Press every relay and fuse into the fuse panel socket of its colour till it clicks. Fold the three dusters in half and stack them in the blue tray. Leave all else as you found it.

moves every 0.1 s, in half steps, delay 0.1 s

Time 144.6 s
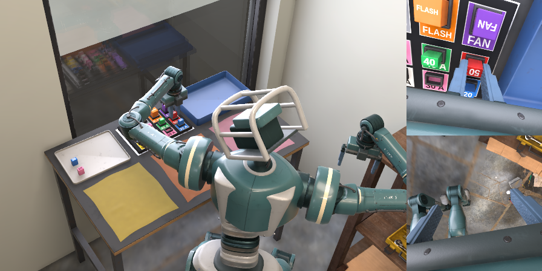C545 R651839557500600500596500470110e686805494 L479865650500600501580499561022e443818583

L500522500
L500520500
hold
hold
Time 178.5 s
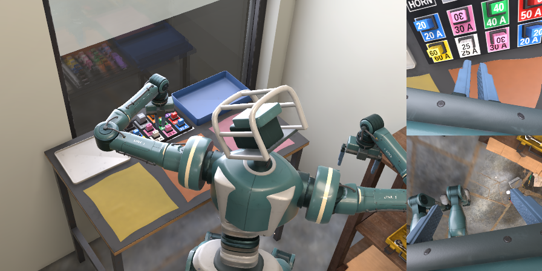C545 R651839557500600500596500470110e686805494 L466851618500600499598500519012e426805556

L514494492500532500505
L514494492500532500500
L516494493500532500503
L514494495500532500500
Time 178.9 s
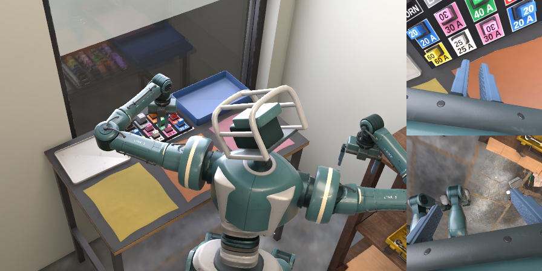C545 R651839557500600500596500470110e686805493 L469850616500600499600500496020e426806556

L516494493500532500500
L514494492500532500500
L514494492500532500505
L514494495499532499500
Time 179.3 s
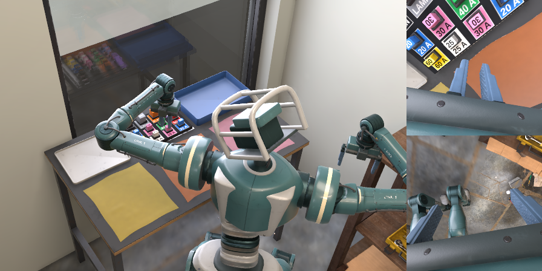C545 R651839557500600500596500470110e686805493 L473849615500600499596500473024e427806557

L514494495499532499503
L516494493500532500500
L516494493500532500503
L516494493500532500500
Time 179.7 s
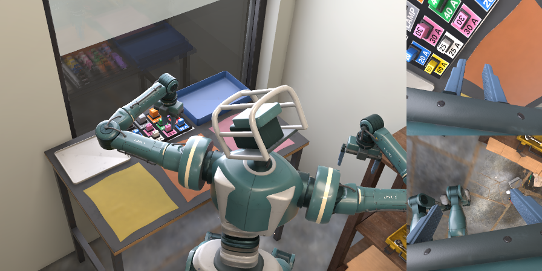C545 R651839557500600500596500470110e686805493 L476847614500600499587500451031e427807559

L514494492500532500500
L514494492500532500500
L514494495500534500505
L514494495500532500500
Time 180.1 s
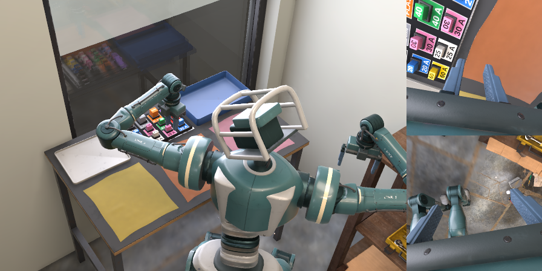C545 R651839557500600500596500470110e686805493 L479846612500600499573500432035e428807560

L516494493500532500503
L514494492500532500500
L514494492500532500500
L516494493500532500500
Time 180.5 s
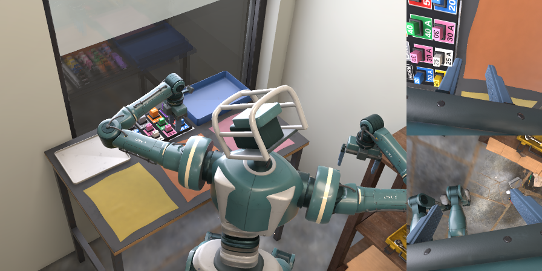C545 R651839557500600500596500470110e686805493 L482845611500600499555500416039e428808562

L516494493500532500505
L514494495499532499500
L513494493499532499503
L516494493500532500500
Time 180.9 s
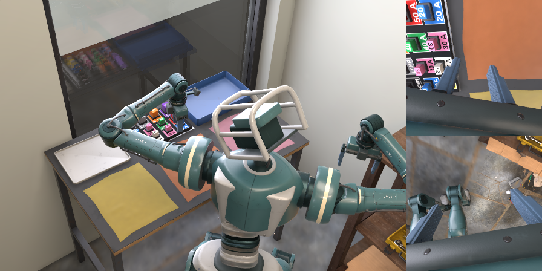C545 R651839557500600500596500470110e686805493 L485843609500600499534499406047e429808563

L516494493500532500500
L514494495500530500500
L511494494500526500503
L509496494500518500500
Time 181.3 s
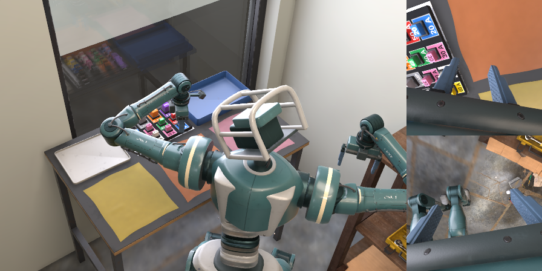C545 R651839557500600500596500470110e686805493 L488842608500600499512499401050e430809566

L506498497500512500500
hold
L500500500500504500500
L500500500
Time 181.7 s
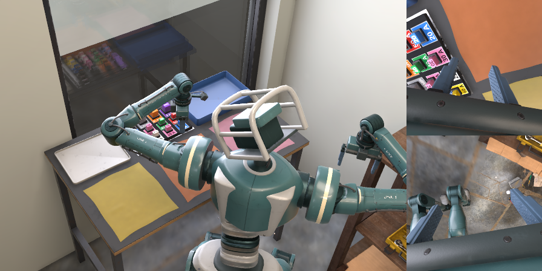C545 R651839557500600500596500470110e686805493 L489842607500600499504499400050e431810567

hold
hold
B500501505
B500502514
B499504525
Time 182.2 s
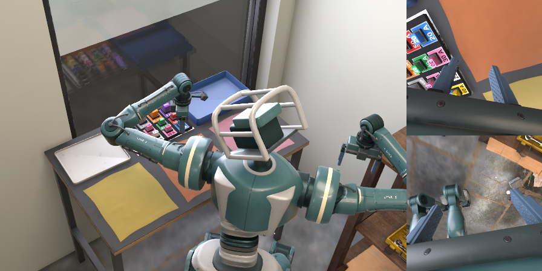C545 R651839557500600500596500471110e686805494 L489842607500600499504499400050e430810566

B499505535
B499507545
B499508554
B499510561
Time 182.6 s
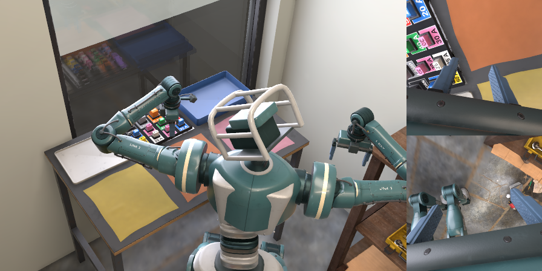C545 R643839567500600500598500480110e684805507 L477842601500600499513499401050e423810555

B498511568
B498511574
B497512578
B498512581
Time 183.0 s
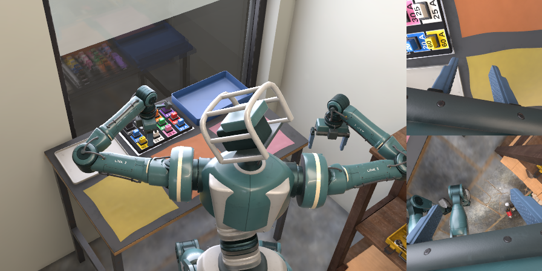C545 R624839584500600500600500499110e677805533 L455842586500600499532499405050e411810530

B498513583
B498513584
B497513582
B497512580
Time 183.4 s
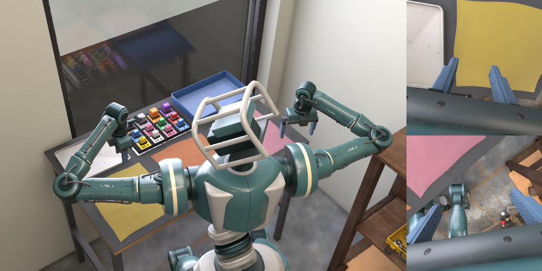C545 R597839600500600500597500523110e660805563 L432842561500600499554499416050e403810496

B498511576
B498511572
B498510565
B499509558
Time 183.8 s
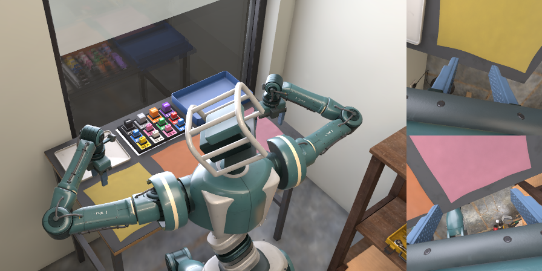C545 R569839608500600500590500544110e639805586 L417842533501600499571499430050e403810463

B499507550
B499506541
B499505531
B500504521
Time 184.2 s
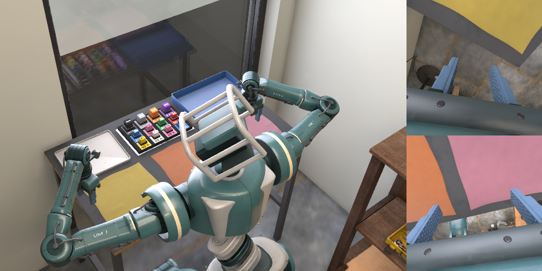C545 R550839610500600500582500557110e622805599 L411842513501600500581499441050e407810442

B500502510
hold
hold
E496501
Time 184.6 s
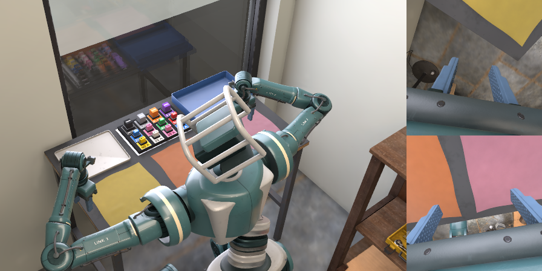C545 R544839610500600500580500560110e617805602 L409842508501600499583499445050e408810436

E479506
E450515
E415525
E384535
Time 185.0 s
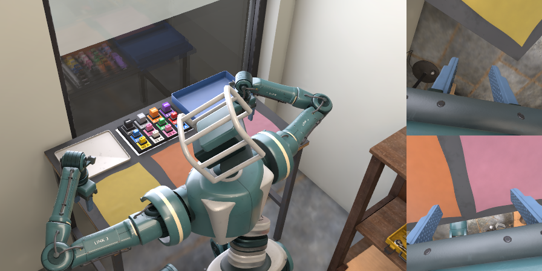C545 R545839610500600500580500560110e617805602 L409842508501600499583499445050e408810436

E362541
E353544
E357543
E374538
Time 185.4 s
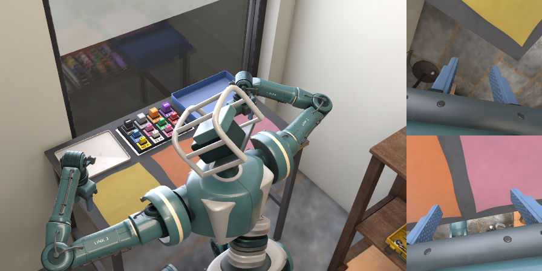C545 R545839610500600500580500560110e617805602 L409842508501600499583499445050e408810436

E402529
E439518
hold
hold
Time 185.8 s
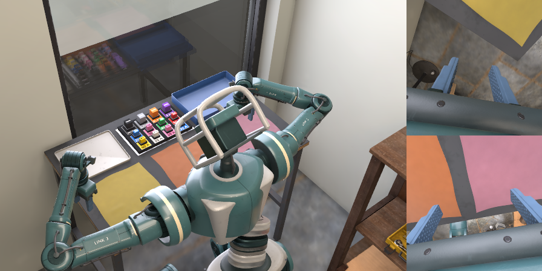C545 R545839610500600500580500560110e617805602 L409842508501600499583499445050e408810436

hold
hold
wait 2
R492502494500504500500 L502502501
R483504490500510500495 L502504504500502500500
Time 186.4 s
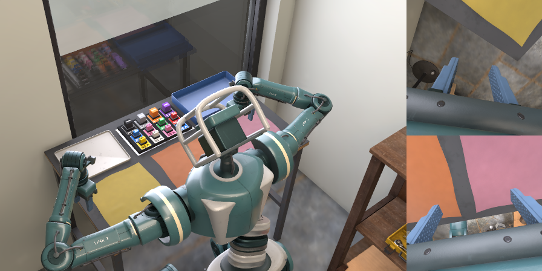C545 R545839610500600500580500560110e617805602 L409842508501600499583499445050e408810436

R472508481500516500500 L505506506500504500500
R461510475500520500492 L508508509500504500500
R453512469500524500500 L510510510500504500500
R448512466500528500496 L509512512500506500500
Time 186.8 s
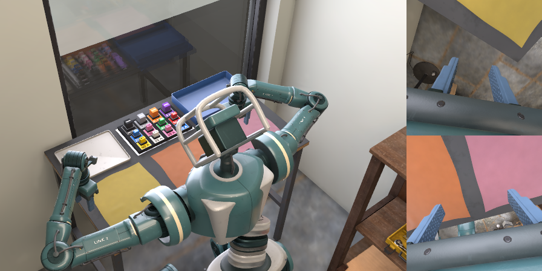C545 R539840606500600500586500552101e612805605 L410843509501600499582499443050e408810437

R445512463500530500500 L510512513500506500500
R443514462500530500495 L510510513500506500500
R442514464499530502500 L510510513500506500500
R444514465499530502496e438492523 L512512511500506500500
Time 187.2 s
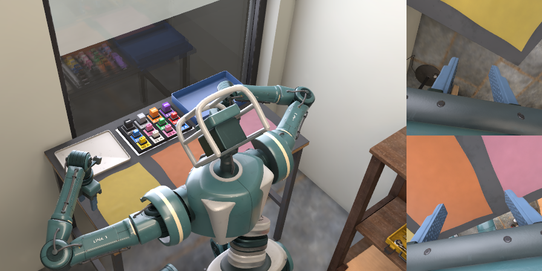C545 R528843599500600500594500533092e600805612 L413845511501600499580499440050e407812440

R445512463500530500500 L512512511500506500500
R445512463500530500496 L509512512502506501500
R444512465499530502500 L509512512500506500500
R444514465499530502496 L512510511500506500500
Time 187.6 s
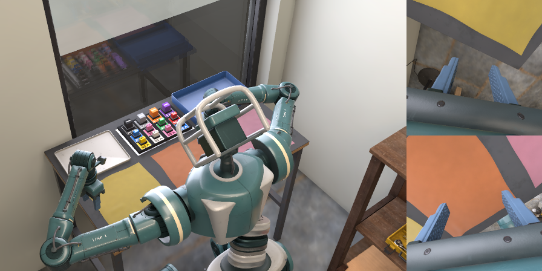C545 R516846591500600500599500512084e586803616 L415848514500600500577500436050e406813442

R445514463500528500500 L510510513500506500500
R443514462500528500495 L510512513500506500500
R442512464500530500500 L510512513501506498500
R444512465500530500496 L512512511501506498500
